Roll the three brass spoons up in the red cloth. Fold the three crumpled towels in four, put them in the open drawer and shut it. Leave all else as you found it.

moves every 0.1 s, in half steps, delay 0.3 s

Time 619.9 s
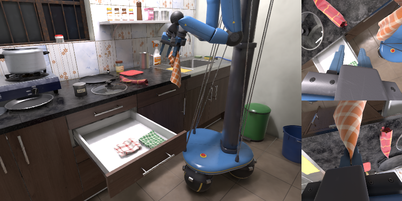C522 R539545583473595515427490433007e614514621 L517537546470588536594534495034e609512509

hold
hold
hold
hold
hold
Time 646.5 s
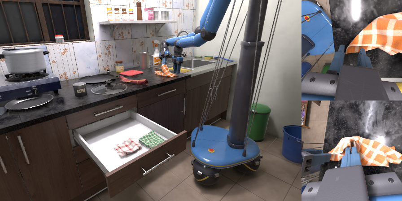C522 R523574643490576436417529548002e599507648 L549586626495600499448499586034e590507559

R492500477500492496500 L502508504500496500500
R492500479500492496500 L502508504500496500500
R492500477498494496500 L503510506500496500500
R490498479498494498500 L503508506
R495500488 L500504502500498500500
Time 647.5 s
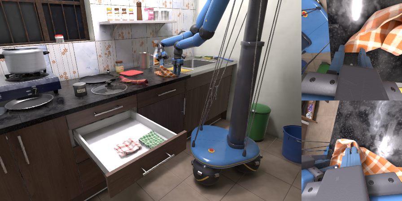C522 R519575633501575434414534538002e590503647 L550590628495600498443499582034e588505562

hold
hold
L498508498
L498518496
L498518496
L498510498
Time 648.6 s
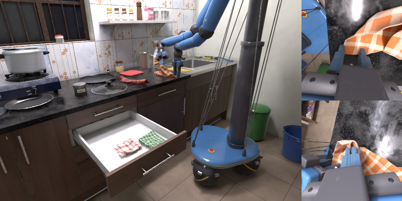C522 R520574633501575434414534538002e590503647 L550593628495600498443499582034e588504564

L501506494500500502490
L503506494
L503506492500500500493
L505506492500500500500
L503506492500500502494
L505506490
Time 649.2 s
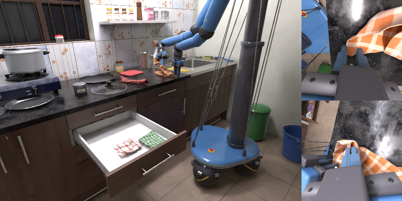C522 R519574633501575434414534538002e590503647 L550593627495600498443499582024e588505563

L505508492500500500497
L505508492
L505508492500500500495
L505508490
R500500500 L505508492498500500500
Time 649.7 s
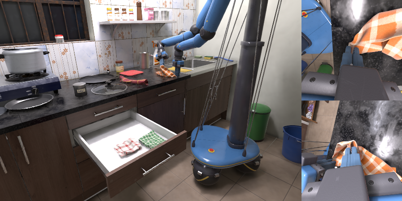C522 R519574633501575434414534538002e590503647 L551593626495600499443498582005e589506560

L505508492
hold
hold
hold
hold
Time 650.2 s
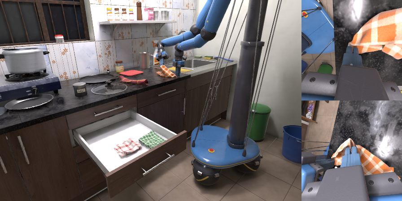C522 R519575633501575434414534538002e590503647 L551593625495600499443498582003e590507559

hold
L504504496
L504502496
L502498496
L500496496500502500500
R505494508504502502500 L496490496500512500500
R509490513508504503500 L493484493498522500500
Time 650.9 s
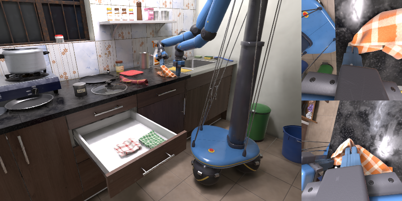C522 R519575633501575434414534538002e590503647 L552593624495600499443499582003e590507559

R511490515510504503500 L491482491498528500500
R511488515510504503500 L491482491498528498500
R511488515510506505500 L491484491498528498500
R511488515510506505500 L489484491498530500500
R509490513510506503500 L487482491498532502500
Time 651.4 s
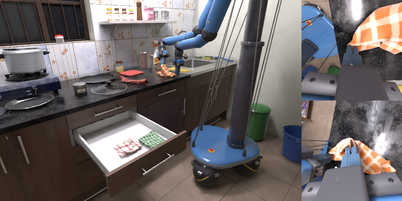C522 R521573636497579439414530542002e595506646 L550589622495600498459499591003e591508557

R507490511510506501500 L485482489498534502500
R509490513510504501500 L485484489498534502500
R507488513508504501500 L485484491498534502500
R507490513508506501500 L485484491498536502500
R507490513508506501500 L483482491500536502500
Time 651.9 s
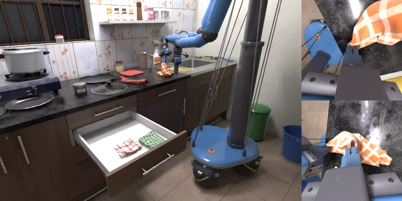C522 R524569640491585448416522550002e604510643 L546584619494600499491501600003e591509554

R507490513508506501500 L483482491500534504500
R509490511510506501500 L485484489498534504500
R509488511510504503500 L485484489498536502500
R507488513508504503500 L485482491498536502500
R509490513508506501500 L485482491498534502500
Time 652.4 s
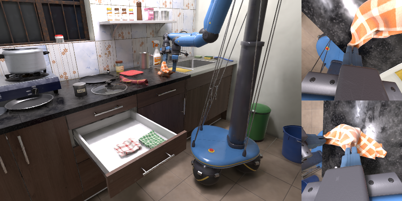C522 R526567643488588455419517556002e607511642 L542580617491600500522502598003e591510551

R509490513508506501500 L485482491498534502500
R507490513508504501500 L485484491498536502500
R507490513510506501500 L485484491498536504500
R507488513510506501500 L485482491500536504500
R509488513508504501500 L485482491500534502500
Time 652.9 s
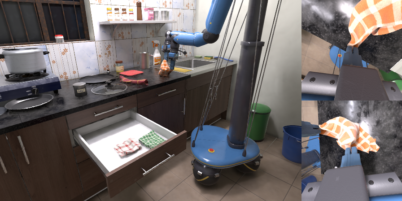C522 R528563647484592463421511561002e612512640 L538575615489599502554504584003e591510549

R507488511508504503500 L486482497500532502500
R505490512508504503500 L484482505500532504500
R505488512506504503500 L485482509501532506500
R505488512506504503500 L485480509501532506500
R505488510508502503500 L485480507502532504500
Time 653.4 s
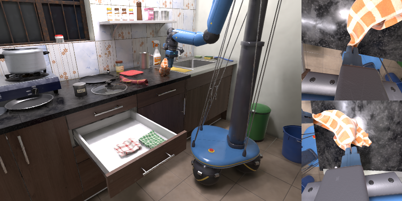C522 R530560651480594473424503565002e616513638 L533570613488599507580506560003e591511547

R507488509508502503500 L485482507502532504500
R505488510506504503500 L485482507503530506500
R505488512506504503500 L485480509501530506500
R507488511506502503500 L485480509500532504500
R507488511506502503500 L485480509502532504500
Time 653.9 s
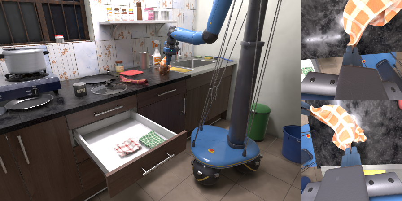C522 R532557654477595480426497567002e619513637 L529565616486598512593509535003e590510548

R505488512508504503500 L485480507503532506500
R503486510508504503500 L487482507501532506500
R505488510506502503500 L487482507500530504500
R507488509506502503500 L485480507502530504500
R507488511508504503500 L485480509502532504500
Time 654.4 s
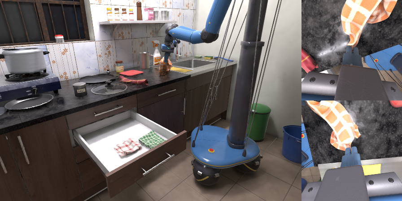C522 R533554657473595487429490569002e622514636 L525560618486597518599514505003e588510549

R505486512508504503500 L487480509501532506500
R505488510506504503500 L487482507501532506500
R503486512506502503500 L483480510502530504500
R492480521506502503500 L466472525504528504500
R481472532508502503500 L449466541505526506500
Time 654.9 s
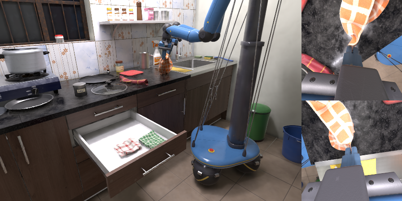C522 R535550660470595494431483570002e624514635 L521555620487597523595518476003e585508550

R475470536508502503500 L442466547505524508500
R473470536506502505500 L440466549507524507500
R473470536506502505500 L442464549506524505500
R475468534508502505500 L442462547505524508500
R475466534508502505500 L444462545505524508500
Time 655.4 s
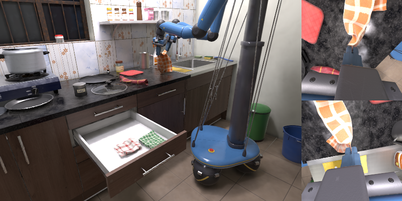C522 R531544667467594501433476570002e621514637 L509546630489595530585524453003e575503557

R477468534506502505500 L444462545507524507500
R475470534506500505500 L442462547507524507500
R477472532506500503500 L448466545505522506500
R486482521504502502500 L468480527504514504500
L491494507
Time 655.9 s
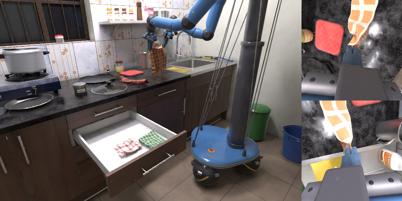C522 R524535677462592508436468569002e613512641 L493536643491593537570532436003e560489568

L500498498
hold
hold
hold
hold
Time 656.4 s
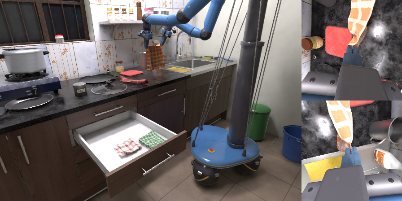C522 R521532681461592510436465569002e609511643 L487533648493591540563535431003e553480573

hold
hold
hold
hold
hold
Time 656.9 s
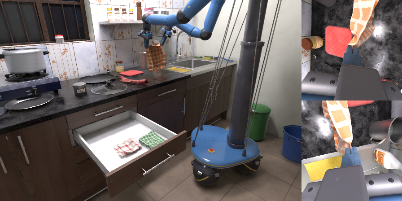C522 R521532681461592510436465569002e609511643 L487533648493591540564535431003e552480573

hold
hold
hold
hold
hold
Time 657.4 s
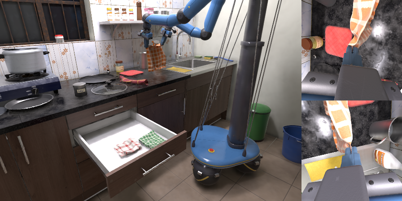C522 R521532681461592510436465569002e609511643 L487533648493591540564535431003e553480573

hold
hold
hold
hold
hold
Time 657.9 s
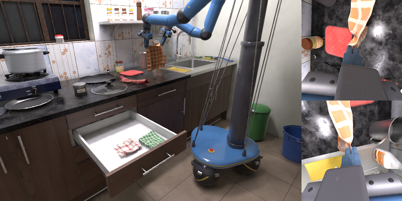C522 R521532681461592510436465569002e609511643 L487533648493591540564535431003e553480573

hold
hold
hold
hold
hold
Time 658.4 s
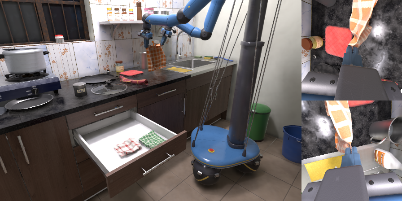C522 R521532681461592510436465569002e609511643 L487533648493591540564535431003e553480573

hold
hold
hold
hold
hold
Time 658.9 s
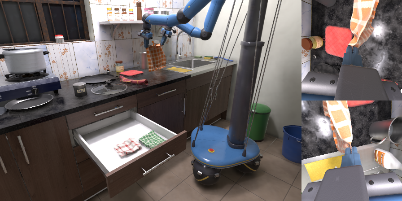C522 R521532681461592510436465569002e609511643 L487533648493591540564535431003e553480573

hold
hold
hold
hold
hold
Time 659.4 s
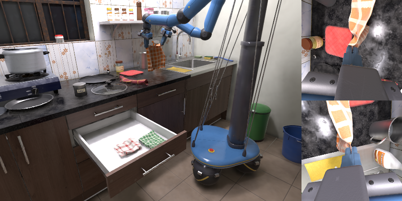C522 R521532681461592510436465569002e609511643 L487533648493591540564535431003e553480573

hold
hold
hold
hold
hold
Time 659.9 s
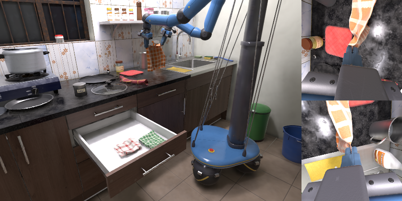C522 R521532681461592510436465569002e609511643 L487533648493591540564535431003e553480573

hold
hold
hold
hold
hold
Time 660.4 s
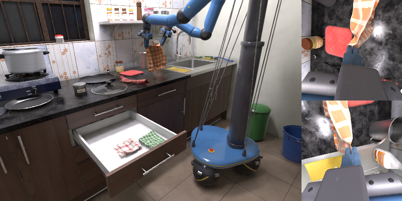C522 R521532681461592510436465569002e609511643 L487533648493591540564535431003e553480573

hold
hold
hold
hold
hold
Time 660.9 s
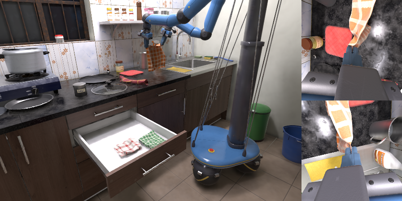C522 R521532681461592510436465569002e609511643 L487533648493591540564535431003e553480573

hold
hold
hold
hold
hold
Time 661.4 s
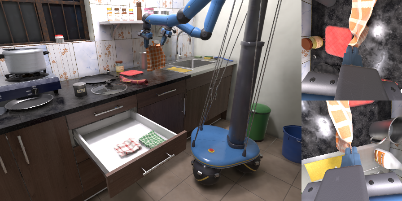C522 R521532681461592510436465569002e609511643 L487533648493591540564535431003e553480573

hold
hold
hold
hold
hold
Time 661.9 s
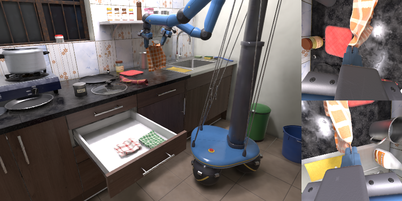C522 R521532681461592510436465569002e609511643 L487533648493591540564535431003e553480573

hold
hold
hold
hold
hold
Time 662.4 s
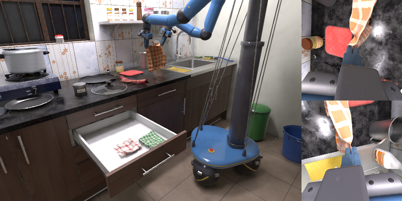C522 R521532681461592510436465569002e609511643 L487533648493591540564535431003e553480573

hold
hold
hold
R504502500 L500500498498500500500
R506504501500500498500 L498502496496500500500
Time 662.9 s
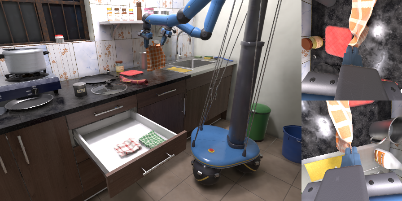C522 R521532681461592510436465569002e609511643 L487533648493591540564535431003e553480573

R506506501 L498502496
R506506501500500498500 L496502496498500498500
R508506503500500498500 L496504496496500498500
R508506501500500498500 L498504496
R508514497500502496500 L503514494498500500500
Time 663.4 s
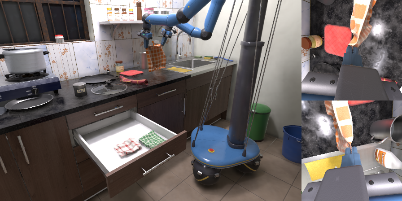C522 R522533681462592510436466569002e610511643 L486533647493592538564534431003e552479574

R509522493498502496500 L507522489496500498500
R511526491498500496500 L511526489496500498500
R513528489 L511528487496500498500
R520538480498500498500 L520540480
R528550472498500498500 L528548472498500500500
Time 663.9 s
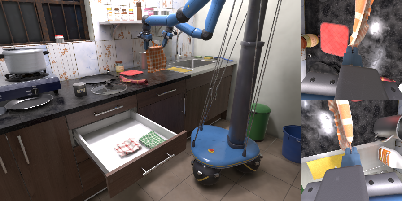C522 R525537680465593509436469570002e611512642 L487537646494594535564530430003e551478574

R531554467500500498500 L533554467498500500500
R535554465500500498500 L535554465498500498500
R539552462498500496500 L539554462496500498500
R541552458 L541552460496500498500
R542552456498502496500 L545552458496500498500
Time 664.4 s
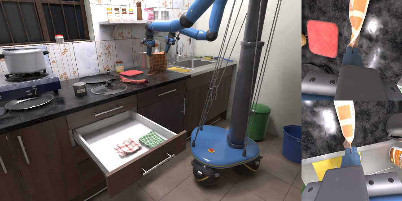C522 R531550674468594508435471570002e620513638 L494550639495594532565528429003e557487569

R545550458498502496500 L544550456496500498500
R547544458498500496500 L544542456496500498500
R544536456 L544534456498500496500
R542530456496500498500 L544532456498500496500
R545528458496500496500 L544530456496500496500
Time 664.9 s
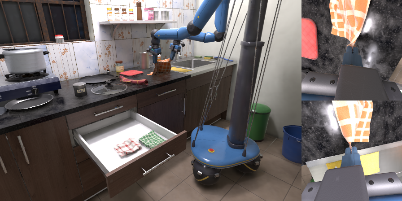C522 R543565662471595507434475571002e634514632 L505565627496596529565524428003e568498560

R541520460 L541520460
R537510463498500498500 L537510463
R537504463 L537504463498500498500
R537504463 L537504465
R539504464498500498500 L537504465
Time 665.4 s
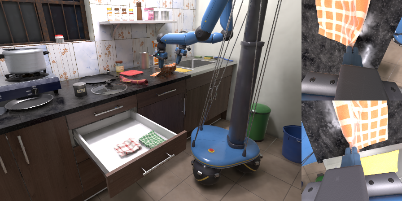C522 R555572650473596504434478572002e647513628 L517572615498596527566521428003e579507550

R535504467 L535504465
R520504478 L522502478498500498500
R505500494
hold
hold
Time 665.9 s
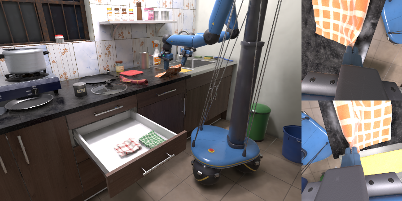C522 R564573641474597503434480572002e658510629 L527573605499597526566520428003e590511541

hold
hold
hold
hold
hold
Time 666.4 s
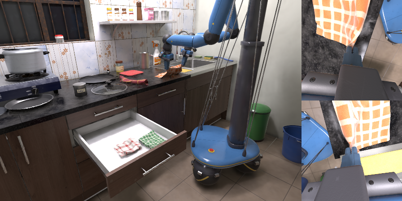C522 R564573641474597503434480572002e659510629 L527573605499597525566519428003e590512541

R500500500
R498488498 L498488500502500500500
R496458496502500504500 L494460497504500502500
R493434493505500506500 L492436495506502503500
R493428493505500506500 L492428495506502503500
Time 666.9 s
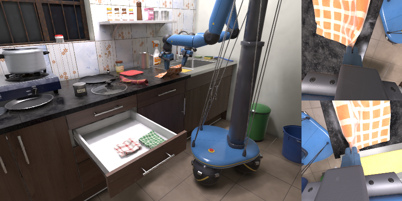C522 R565573641474597503434480572002e659510629 L527572605499597525566519428003e590512541

R491428493503498506500 L491430493506500503500
R489432489505498506500 L491432489508500505500
R489434487507500507500 L491434487508502505500
R491434485505500510500 L491434487508502503500
R493438485505500508500 L493438487508500503500
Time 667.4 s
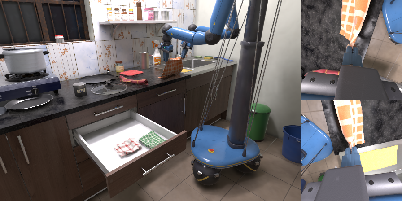C522 R563555639469595506434474571002e660509631 L524555604496595531565526429003e591512540

R497450486505498508500 L499452486508500503500
R503462488503498508500 L503462488506502503500
R505466488503500506500 L505466490506502503500
R503470490502500504500 L503472492506500501500
L502486496
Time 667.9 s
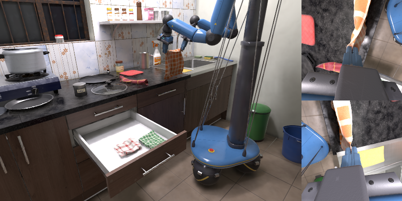C522 R561539635462592511436466569002e659510635 L523539600493592539564534431003e591512538

R500498500 L500496498
hold
hold
hold
hold
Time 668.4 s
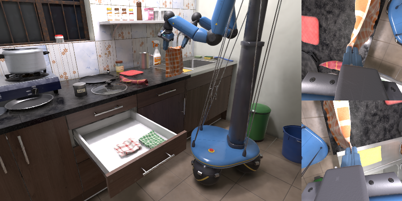C522 R561534633460591511437463568002e659510637 L523534598492590542563537432003e592512537

hold
hold
hold
hold
hold
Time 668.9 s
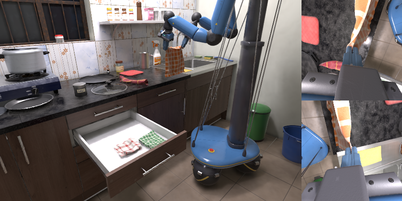C522 R561534633460591511437463568002e659510637 L523534598492590542563537432003e592512537

hold
hold
hold
hold
hold
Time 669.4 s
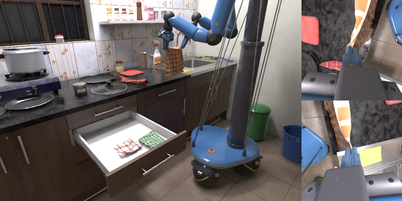C522 R561534633460591511437463568002e659510637 L523534598492590542563537432003e592512537

hold
hold
hold
hold
hold
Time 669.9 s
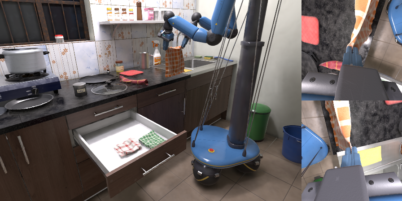C522 R561534633460591511437463568002e659510637 L523534598492590542563537432003e592512537

hold
hold
hold
hold
hold
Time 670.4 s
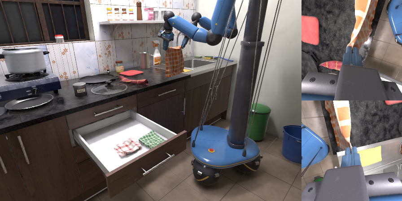C522 R561534633460591511437463568002e659510637 L523534598492590542563537432003e592512537

hold
hold
hold
hold
hold
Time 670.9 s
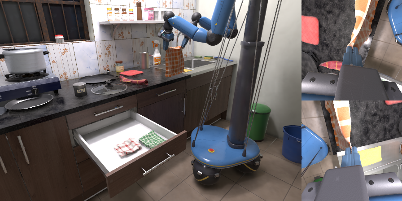C522 R561534633460591511437463568002e659510637 L523534598492590542563537432003e592512537

hold
hold
hold
hold
hold
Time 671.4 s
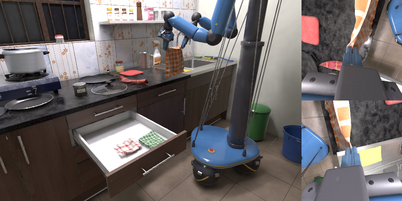C522 R561534633460591511437463568002e659510637 L523534598492590542563537432003e592512537

hold
hold
hold
hold
hold
hold
